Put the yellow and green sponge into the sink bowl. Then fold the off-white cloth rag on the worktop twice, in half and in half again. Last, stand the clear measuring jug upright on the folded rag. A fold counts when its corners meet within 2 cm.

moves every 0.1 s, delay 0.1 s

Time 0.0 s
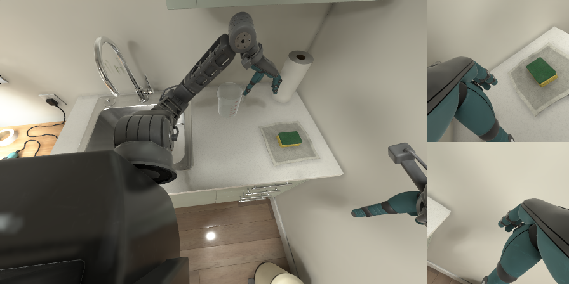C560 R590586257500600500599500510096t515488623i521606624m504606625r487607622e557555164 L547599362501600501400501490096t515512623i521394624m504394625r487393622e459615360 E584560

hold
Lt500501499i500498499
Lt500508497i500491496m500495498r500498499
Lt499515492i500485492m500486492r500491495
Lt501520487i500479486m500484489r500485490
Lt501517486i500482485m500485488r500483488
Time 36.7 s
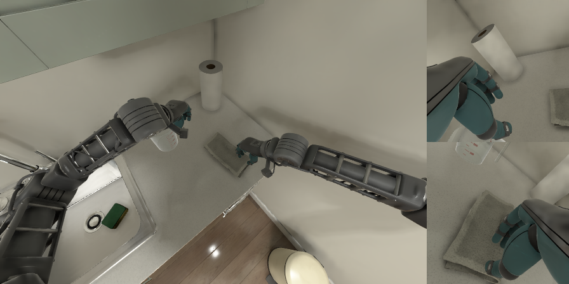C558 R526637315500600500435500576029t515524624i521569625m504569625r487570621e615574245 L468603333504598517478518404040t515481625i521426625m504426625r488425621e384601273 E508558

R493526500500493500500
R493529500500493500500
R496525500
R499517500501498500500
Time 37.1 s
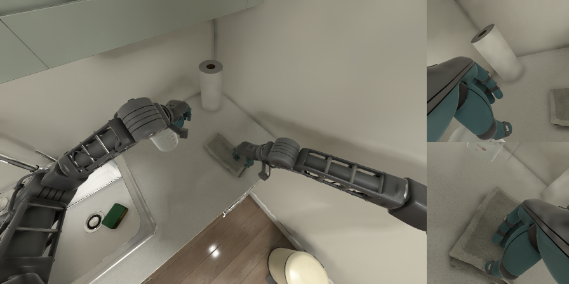C558 R523646315500600500429500570029t515524624i521569625m504569625r487570621e613578247 L468603333504598517478518404040t515481625i521426625m504426625r488425621e384601273 E508558

R500508500
Rm500501500
hold
Ri500502501m500502501
Rt500505500i500497501m500497501r500495500
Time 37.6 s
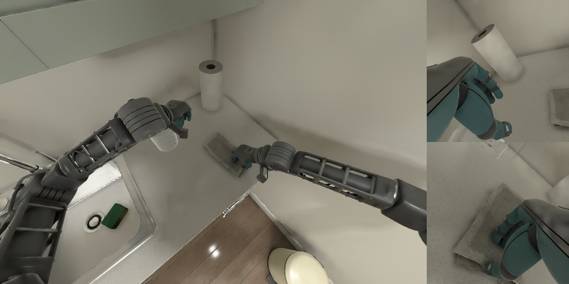C558 R523650315500600501427499569029t515524624i521568625m504568625r487570621e613580247 L468603333504598517478518404040t515481625i521426625m504426625r488425621e384601273 E508558

Ri500496500
Rt500505500i500494500m500495500r500495500
Rt500505500i500494500m500495500r500495500
Ri500494500m500495500r500495500
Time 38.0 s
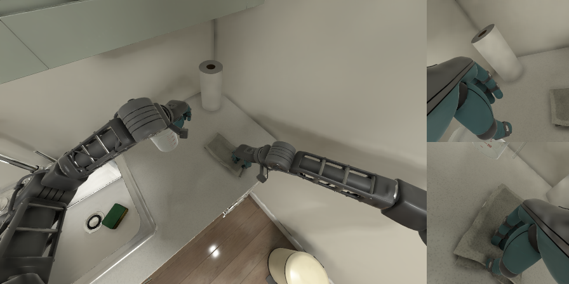C558 R523650315499600501427499569019t515529624i521563626m504563625r487564621e613580247 L468603333504598517478518404040t515481625i521426625m504426625r488425621e384601273 E508558

Rt500504500i500493500m500495500r500495500
Rt500505500i500493499m500495500r500495500
Rt500505500i500493499m500495500r500495500
Rt500505500i500493499m500495500r500495500
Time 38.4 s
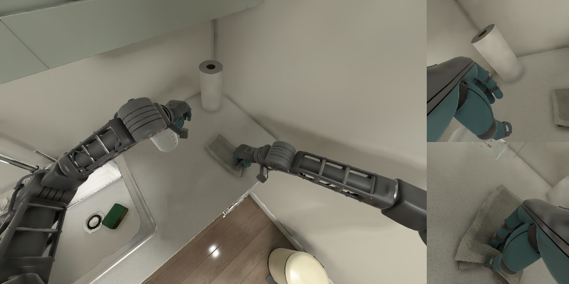C558 R523650315499600501427499569009t515533625i521557626m504558625r487558622e613580247 L468603333504598517478518404040t515481625i521426625m504426625r488425621e384601273 E508558

Rt500506500m500495500r500495500
Ri500494499m500495500r500495500
Rt500503499i500493499m500494500r500495500
R501505498m500494500r500495500
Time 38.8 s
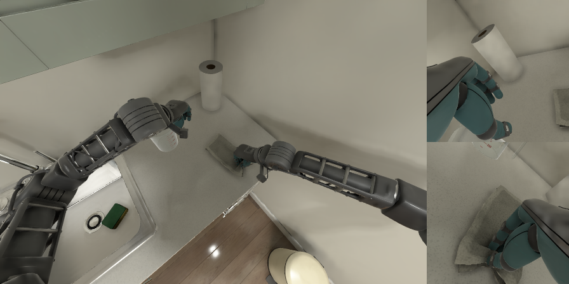C558 R523649316499600501427499569005t515533626i521553626m504553626r487551622e613580247 L468603333504598517478518404040t515481625i521426625m504426625r488425621e384601273 E508558

Rt500511497i499496498m500497498r500496500
Rt501523493i499491496m500496497
Rt503533487i498486493m501493495
Rt503534485i498483492m501492495
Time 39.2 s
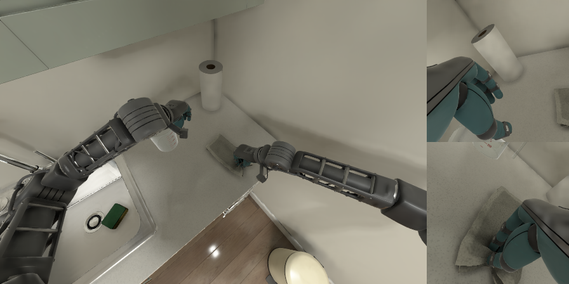C558 R523650315500600501427499569002t515535625i521552626m504552625r487547622e612580247 L468603333504598517478518404040t515481625i521426625m504426625r488425621e384601273 E508558

Rm501492496
hold
Rt503532486
hold
R499503498
R498494500
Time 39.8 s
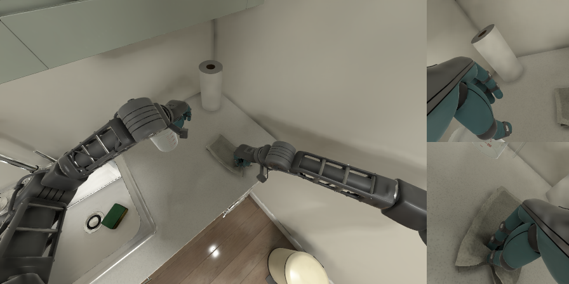C558 R523650315500600501427499569000t517536625i524551625m505551625r487547622e612580247 L468603333504598517478518404040t515481625i521426625m504426625r488425621e384601273 E508558

R497483502e499488503
R494471506e497485505
R491465510e493485509
R484468517
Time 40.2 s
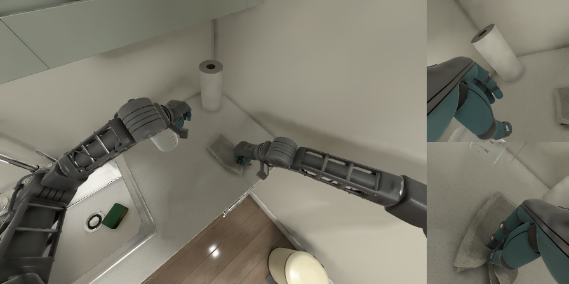C558 R521641317500600500427499569000t517537625i524551625m505551625r487547622e611575249 L468603333504598517478518404040t515481625i521426625m504426625r488425621e384600273 E508558

R477477524
R473492529
R473508529
R476518525
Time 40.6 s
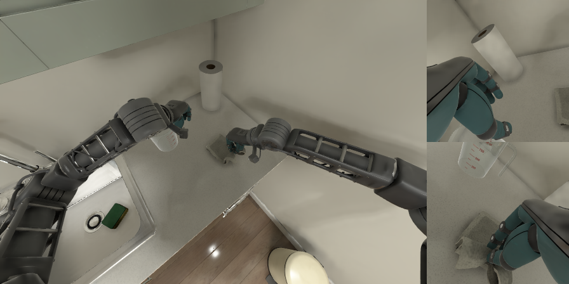C558 R512635327500600500427500569000t517537625i524551625m505551625r487547622e601574259 L468603334504598517478518404040t515481625i521426625m504426625r488425621e384601273 E508558

R481520520
R486519516
R490515511 L500500500
R494509506
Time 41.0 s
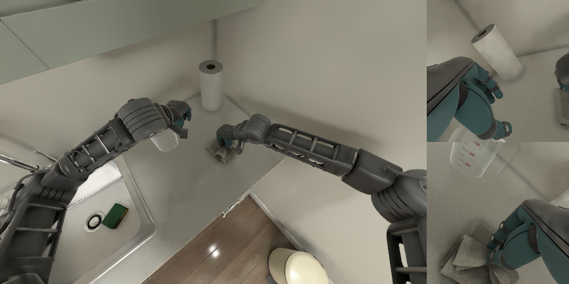C558 R512641334500600500428500569000t517537625i524551625m505551625r487547622e600577263 L476602333504598517478518404040t515481625i521426625m504426625r488425621e391600274 E508558

hold
hold
hold
R500500500
hold
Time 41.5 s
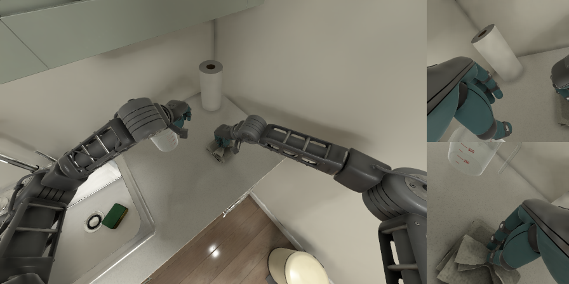C558 R511643336500600500428500569000t517537625i524551625m505551625r487547622e598579264 L476602333504598517478518404040t515481625i521426625m504426625r488425621e391600274 E508558

R498500502
R495500504
hold
R499500502
hold
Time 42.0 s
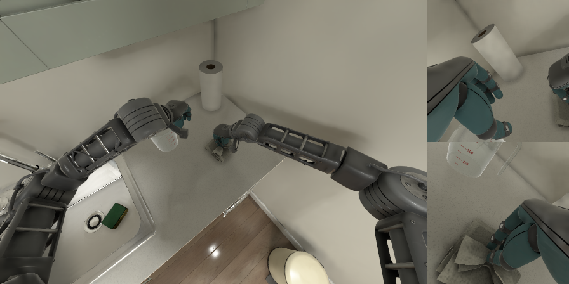C558 R509643337500600500428500569000t517537625i524551625m505551625r487547622e597579265 L475602333504598517478518404040t515481625i521426625m504426625r488425621e391600274 E508558

R500500500
Rt502531486i495484493
Rt501521491i496491496m500498498r500505500
Rt498503497i497506499m499510500r500511500
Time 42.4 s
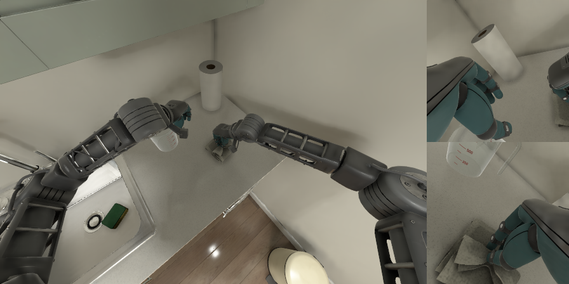C558 R509643337500600500428500569000t517537625i525551626m505551625r487547622e597579265 L476602333504598517478518404040t515481625i521426625m504426625r488425621e391600274 E508558

Rt498490499i498516500m500514500r500520500
Rt499486500i499518500m500516501r500515500
Rt499485501i498514500m500511501r500510500
Rt500494500i499505499m500505500r500505500
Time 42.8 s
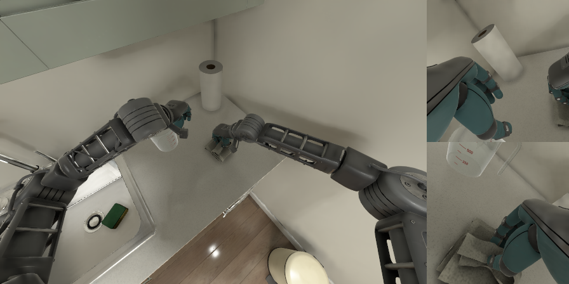C558 R509643337500600500428500569020t515530624i522565626m504565625r487565622e597579265 L476602333504598517478518404040t515481625i521426625m504426625r488425621e391600274 E508558

Rt500499500i499500500
Rm500499500
Ri500499500
hold
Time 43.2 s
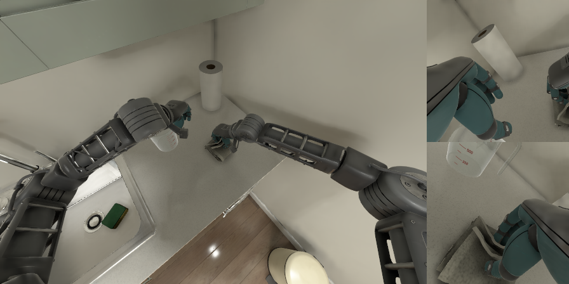C558 R510643337500600500428500569031t515524624i521570625m504570625r487570622e597579265 L476602333504598517478518404040t515481625i521426625m504426625r488425621e391600274 E508558

hold
R500499500
R500491500
R501482500
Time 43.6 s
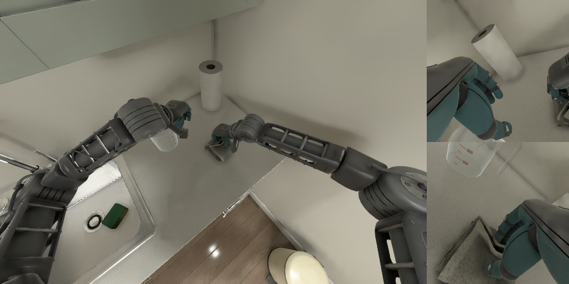C558 R510643337500600500428500569030t515524624i521569625m504569625r487570622e597579265 L476602333504598517478518404040t515481625i521426625m504426625r488425621e391600274 E508558

R504473497500503500500
R508471493499505500500
R510477490500506500500
R511488490500505500500
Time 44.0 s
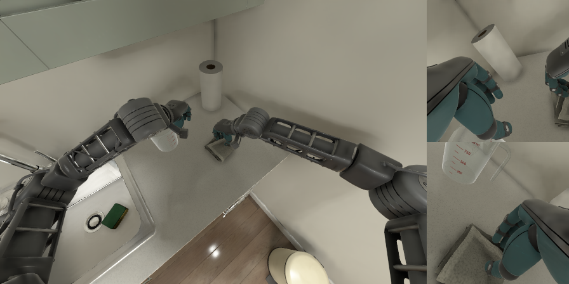C558 R512632335500600500431500573030t515524624i521569625m504569625r487570622e601573263 L476602333504598517478518404040t515481625i521426625m504426625r488425621e391600274 E508558

R506496493500503500500
hold
hold
R500500500
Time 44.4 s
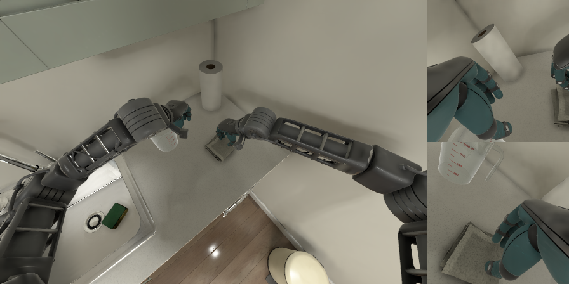C558 R506631333500600500433499575030t515524624i521569625m504569625r487570622e596572262 L468603333504598517478518404040t515481625i521426625m504426625r488425621e384601273 E508558

hold
R502499499500501500500 L499500500t500502500i500498500m500498500r500498500
R508496496500502500500 L496501500501497500500
R516492492500504500500 L492502500501493500500
R528487487500506500500 L487503499502489500500
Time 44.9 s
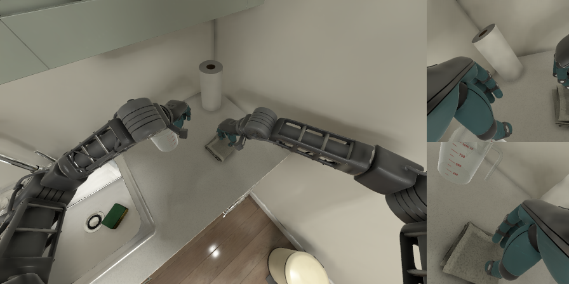C558 R515630332500600500435500576030t515524624i521569625m504569625r487570622e605572261 L475602334504598518479518404042t515482625i521425625m504424625r488424621e391600273 E508558

R537482483500508500500e530487475 L483504499503485500500
R542482479499510500500 L480505499503483501500
R544483478499510500500 L479505499503482501500
R545484478500510500500 L478504500504482501500e496499497
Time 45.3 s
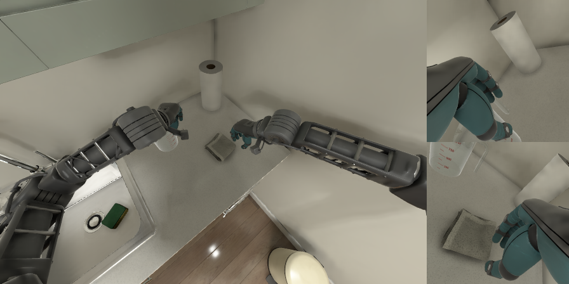C558 R524623324500600500445500584030t515524624i521569625m504569625r487570622e613567248 L459605333499598522502522402043t515482625i521424625m504424625r488423621e382602271 E508558

R546486477500510500500 L479505499504482500500e496499497
R547488477499511500500 L479507500503483501500
R547489477499511500500 L480508500503484501500
R545490478499510500500 L482510500502488501500
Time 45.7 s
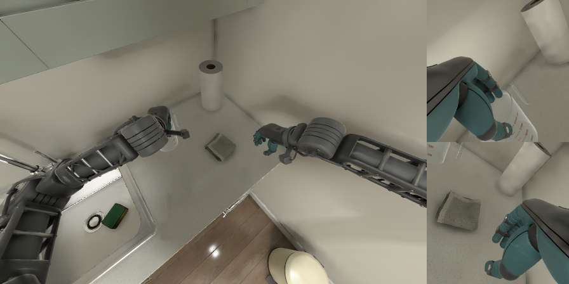C558 R541618316499600500457499590030t515524624i521569625m504569625r487570622e622566235 L451607333493596526524527407043t515482625i521424625m504424625r488423621e380602270 E508558

R540491480500509499500 L486511499502492500500
R531492485500507499500 L492507500501496500500
R521495490500505500500
R511498496
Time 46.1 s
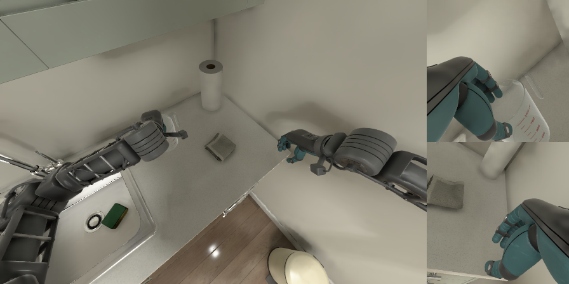C558 R559613307500600501470499595030t515524624i521569625m504569625r487570622e629567217 L445610333490596527536529411043t515482625i521424625m504424625r488423621e379603268 E508558

L500500500
R500500500
hold
L500501500
L500506500
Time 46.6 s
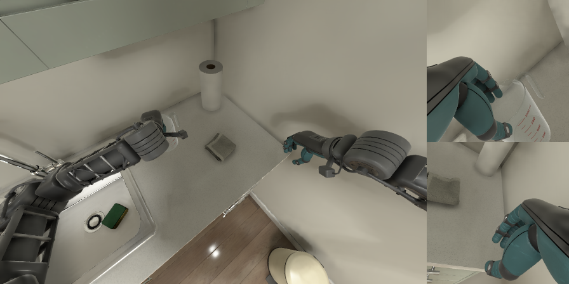C558 R561613307500600500471499596030t515524624i521569625m504569625r487570622e630567216 L445610333489596527536529411043t515482625i521424625m504424625r488423621e379603268 E508558

L500511500
L500515500
L500516500
L499516500
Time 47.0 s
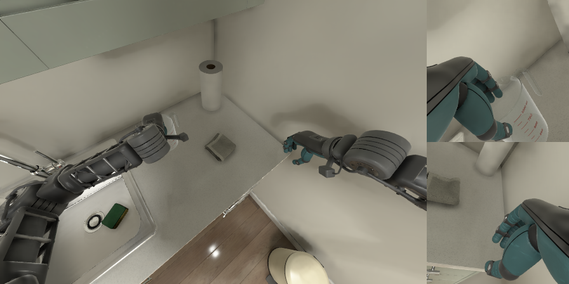C558 R561613307500600500471500596030t515524624i521569625m504569625r487570622e630567216 L445615333489596527536529411043t515482625i521424625m504424625r488423621e378605266 E508558

L499516500
L499515500
L500513500
L500507500
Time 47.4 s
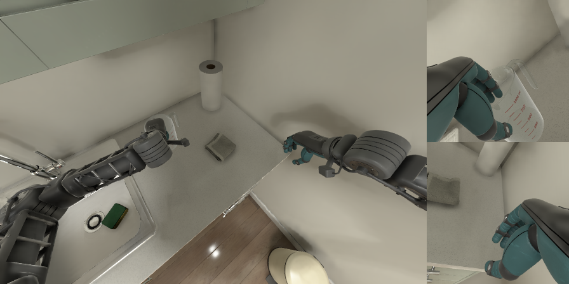C558 R561613307500600500471500596030t515524624i521569625m504569625r487570622e630567216 L445621333489596527536529411043t515482625i521424625m504424625r488423621e377606264 E508558

hold
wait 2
Lt500494500i500505500m500505500r500505500
hold
Lt500494500i500505500m500505500r500505500
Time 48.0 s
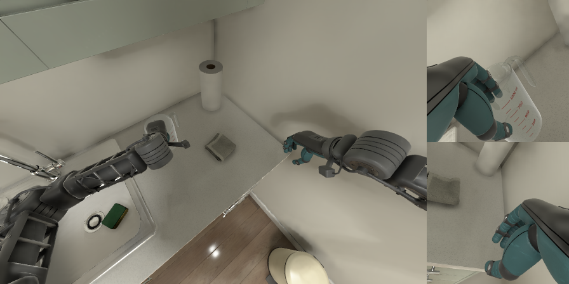C558 R561613307500600500471500596030t515524624i521569625m504569625r487570622e630567216 L445623333489596527536529411038t515480625i521427625m504426625r488426621e377607264 E508558

Lt500495500i500505500m500505500r500505500
Lt500495500i500505500m500505500r500505500
Lt500495500i500505500m500505500r500505500
Lt500495500i500505500m500505500r500505500
